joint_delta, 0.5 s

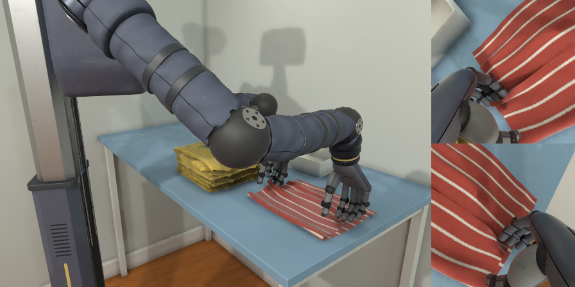R joints 42 31 -55 77 48 -73 9, 543 -197 41, -37 -19 -91, 82 40 -41, 52, tips 15 13 124, 21 80 125, 4 81 125, -12 81 121, -28 83 109. L joints 35 11 -62 89 24 -96 85, 446 2 40, -38 -18 -91, -81 -40 42, 52, tips 15 -14 124, 21 -80 126, 4 -81 126, -13 -81 121, -28 -83 110. Torso joints 804. Base. Camera 173 -854 442, 13 94 -30, 99 -15 -2

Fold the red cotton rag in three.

R406567538604438676533511t500494500i500506500m500506500r500506500l500506500 L488499410538321494580511t500506500i500494500m500494500r500494500l500494500 B500500500
